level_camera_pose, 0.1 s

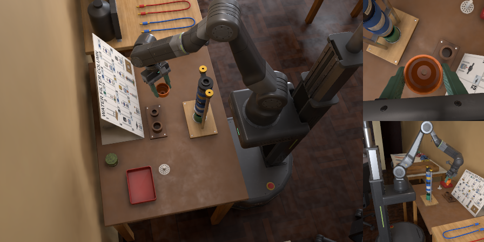R -41 1279 752, 27 91 -31, -75 0 -66, 57. Base. Camera 1499, 3 90 43, 100 -3 0
R490820438527591469425500434057 B500500500

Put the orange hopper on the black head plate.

R495808439528591468425500434046
